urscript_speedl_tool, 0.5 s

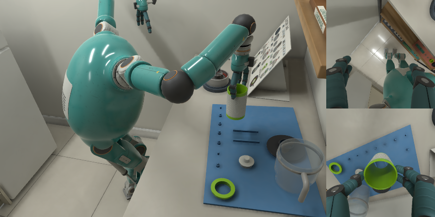R 221 542 802, -1 100 -1, 51 1 86, 64, tips 0 -42 145, 12 39 146, -12 39 147. L -147 489 1407, 0 100 0, 40 0 -92, 126, tips 0 75 145, 12 -74 147, -12 -74 147. Base. Camera 767, -6 60 80, 100 9 0

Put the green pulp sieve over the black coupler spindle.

speedl(in_tool([0.119, 0.195, -0.037, -0.01, 0.00, 0.02]), a=5) # right
rq_move(156) # right
set_thumb([0.000, 0.000, 0.000]) # right
set_index([0.000, 0.000, 0.000]) # right
set_middle([0.000, 0.000, 0.000]) # right
speedl(in_tool([0.000, 0.000, 0.000, 0.00, 0.00, 0.00]), a=5) # left
rq_move(0) # left
set_thumb([0.000, 0.000, 0.000]) # left
set_index([0.000, 0.000, 0.000]) # left
set_middle([0.000, 0.000, 0.000]) # left
set_base([0.000, 0.000, 0.000])
